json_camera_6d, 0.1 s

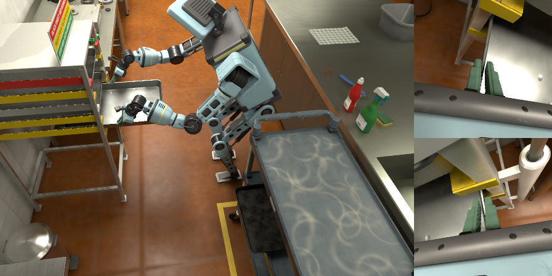R -615 -358 2019, -60 71 37, -16 -56 81, 9. L -498 -87 1774, -65 46 60, -14 -86 50, 8. Base. Camera 2023, 3 -68 -73
{"right": {"position": [-0.615, -0.358, 2.019], "rotation": [-0.783, -0.432, -0.448, -0.156, -0.560, 0.814], "gripper": 0.009}, "left": {"position": [-0.498, -0.087, 1.774], "rotation": [-0.743, -0.243, -0.624, -0.140, -0.855, 0.499], "gripper": 0.008}, "base": [0.000, 0.000, 0.000]}

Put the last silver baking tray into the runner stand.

{"right": {"position": [-0.619, -0.356, 2.016], "rotation": [-0.783, -0.427, -0.452, -0.164, -0.559, 0.813], "gripper": 0.028}, "left": {"position": [-0.502, -0.089, 1.774], "rotation": [-0.740, -0.245, -0.626, -0.137, -0.856, 0.498], "gripper": 0.000}, "base": [0.000, 0.000, 0.000]}
